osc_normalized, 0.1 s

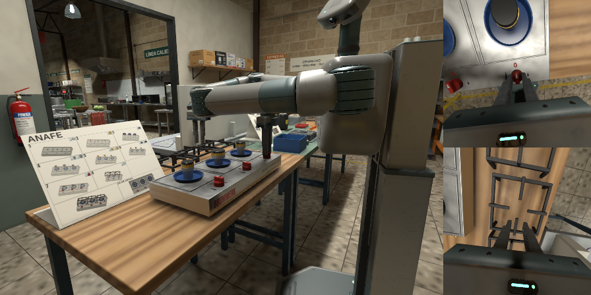R 727 -251 111, 1 0 -100, 98 -22 1, 31. L 338 -141 101, 0 0 -100, -25 -97 0, 26. Base. Camera 166 920 375, 34 -91 -23, -94 -34 -3

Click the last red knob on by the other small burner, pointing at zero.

[-0.002, 0.001, 0.002, 0.000, 0.000, 0.000, 0.51, -0.002, 0.002, 0.001, 0.000, 0.000, 0.000, 0.44, 0.000, 0.000, 0.000]
